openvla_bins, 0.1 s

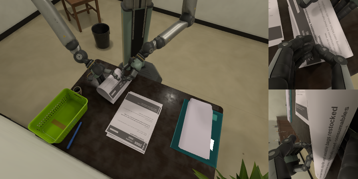R -128 -43 882, 74 61 26, -60 44 67, 84, tips 0 -50 145, 23 47 147, 0 52 146, -23 46 145. L -64 -78 935, -64 75 17, -67 -64 38, 3, tips 0 12 145, 23 -10 146, 0 -10 146, -23 -9 146. Camera 784, 4 -53 -85

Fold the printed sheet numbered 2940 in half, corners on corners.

118 123 127 134 130 127 177 128 128 128 128 128 128 128 127 128 128 129 128 128 128 128 128 128 128 7 128 128 128 128 128 128 128 128 128 128 128 128
